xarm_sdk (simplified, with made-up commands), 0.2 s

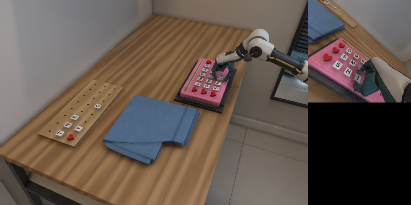R 522 -601 58, 3 0 -100, 99 -17 3, 18, tips 14 24 124, 15 69 125, 7 44 66, -10 42 58, -22 41 53. Base. Camera 588 376 710, 18 -74 -65, -97 -24 0
arm.set_servo_cartesian([522.4, -601.0, 57.7, 178.4, -0.5, 80.3])
arm.set_gripper_position(155)
arm.move_thumb(14.3, 23.9, 124.5)
arm.move_index(15.3, 68.6, 125.0)
arm.move_middle(6.6, 44.2, 66.3)
arm.move_ring(-9.7, 41.8, 58.5)
arm.move_little(-21.9, 41.0, 52.9)
base.move(0.0, 0.0, 0.0)

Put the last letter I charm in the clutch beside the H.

arm.set_servo_cartesian([522.8, -601.5, 64.5, 178.4, -0.5, 80.3])
arm.set_gripper_position(165)
arm.move_thumb(14.5, 23.6, 124.5)
arm.move_index(15.0, 70.5, 125.6)
arm.move_middle(6.6, 44.2, 66.5)
arm.move_ring(-9.8, 41.9, 58.9)
arm.move_little(-21.0, 40.7, 53.0)
base.move(0.2, 0.0, 0.0)
